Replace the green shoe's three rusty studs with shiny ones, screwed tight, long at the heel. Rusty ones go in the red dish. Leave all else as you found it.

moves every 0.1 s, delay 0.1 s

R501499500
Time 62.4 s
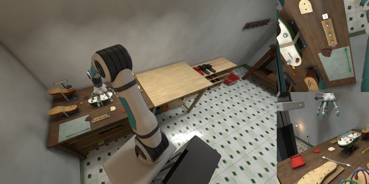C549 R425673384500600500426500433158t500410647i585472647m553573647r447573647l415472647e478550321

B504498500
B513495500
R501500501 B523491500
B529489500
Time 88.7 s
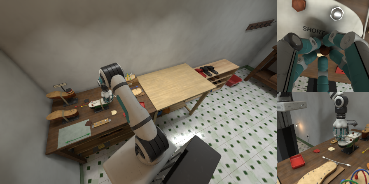C549 R423714408499600500588501453021t500481646i519490647m511515647r489515647l482495646e467582347

R503504499499516499500t500505500i495504500m497496500r503496500l504501500
Rm497496500r503496500l504501500
Rt500505500i496502500m497496500r503496500l504501500
R502504497500485500500t500499500i500501500m501500500r501500500l504501500
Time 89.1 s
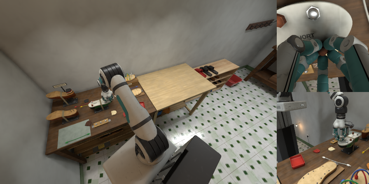C549 R423714408500600500575500433013t500485647i515495647m509512647r491511647l485496647e466583347

R502504497500464500500t500502499i498501499m499498499r502498499l501500499
R502504498499452500500t500505497i492502496m496493496r505495496l506503496
R502504498499449500500t500510495i487503493m493489493r508491493l509505494
R501504498499448500500t500511494i484502491m493487491r510489491l512506492
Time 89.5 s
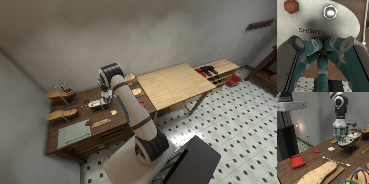C549 R423714408500600500598500481012t500485647i515498647m507512647r491510647l487495646e466583347

R501504497499447500500i484499492m493488492r510490492l512506493
R501503497499447500500i484498492m494487492l511506493
R501503497500448500500t500509495r514492492l510506494
R501503497500448500500i484497492r512494493
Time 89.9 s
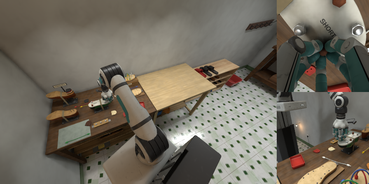C549 R423714408500600500583500555010t500486646i515498646m507512646r491508646l488496646e466583346

R501503497499448500500
R501503497499448500500
R501503497499448500500i484497492r512494493l510504494
R501503497499447500500
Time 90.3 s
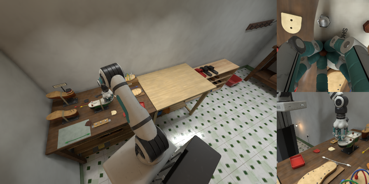C549 R423714408500600500521500598010t500487646i515497646m508511646r492509646l488497645e466583346

R501503496499447500500
R501503496499448500500
R501503496499448500500t500509495i484497492r513494493l510503494
R501503496500448500500
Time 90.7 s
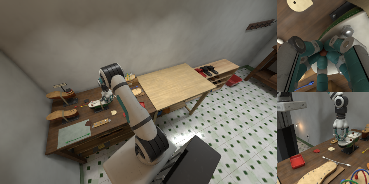C549 R423714408500600500446500584010t500487646i514496646m508511646r492509646l488498645e466583346

R502503496500448499500
R502503496499448499500
R502503496499448500500i484498492m492488492r513494493l511501494
R502503496499448500500
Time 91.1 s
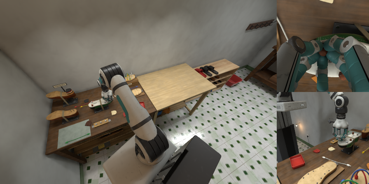C549 R423714409500600500402500522010t500486646i514496646m508511646r492509646l488498645e467583346

R502503496500448500500
R502503496500447500500
R503503496500447500500
R503503496499448499500i483500491r513495493
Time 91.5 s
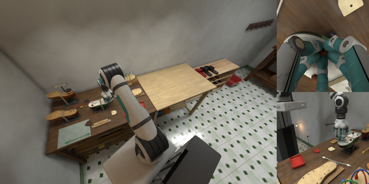C549 R423714409500600500415500447010t500486646i513492646m508511646r493509646l488497645e466583346

R503503496499448499500i486504492l510501494
R503503496499448500500i488507493
R503503496499448500500
R504503497500448500500i489508493l510500495
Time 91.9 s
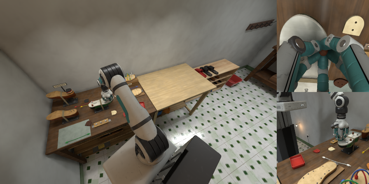C549 R423714408500600500477500403010t500486646i511490646m508511646r493510646l488497645e466583346

R504503497500449500500
R503503497499463500500i489510492r511494493
R503503498499484500500
hold
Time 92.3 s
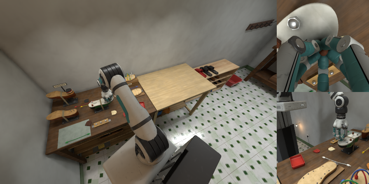C549 R423714408500600500537500407010t500486646i511491646m508511646r494510646l489497645e466583346

Ri489511492l509499495
R501499500500500500500i490512492r510493493
hold
hold
Ri490513492m491487491l508499496
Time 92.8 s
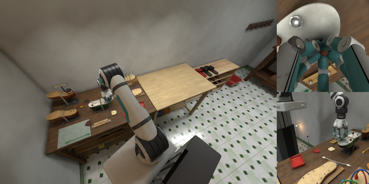C549 R423714408500600500537500407010t500487646i512492646m509511646r494510646l489496645e466583346

hold
R502500499t500504498i494505497m495493496r505496497l504500498
R503502498t500499500i500499500m500499500r500499500l500501500
R504503497m500501500r500501500l499500500
Ri501501500m501501500r500501500
R503502498499512500500t500500499i502501500m501501500r500502500l500500499
